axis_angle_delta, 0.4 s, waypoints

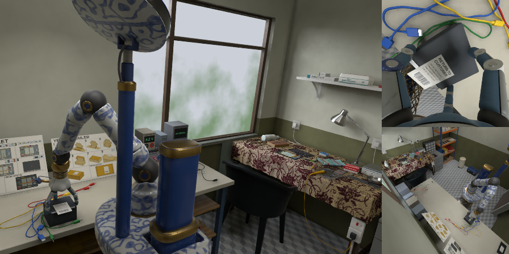R 390 255 83, 14 2 -99, 52 -85 6, 118, tips 0 -70 148, 50 29 150, -55 47 147. Base. Camera -876 545 818, 75 -61 -26, -61 -79 9

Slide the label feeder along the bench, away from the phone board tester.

position: -0.8 0.3 -1.9; rotation: -0.43 0.66 0.61 1.3; gripper: 10.2; thumb: 0.0 4.2 -0.2; index: -4.5 -2.6 -1.3; middle: 4.8 -4.3 -0.8
base: 0.0 0.0 0.0
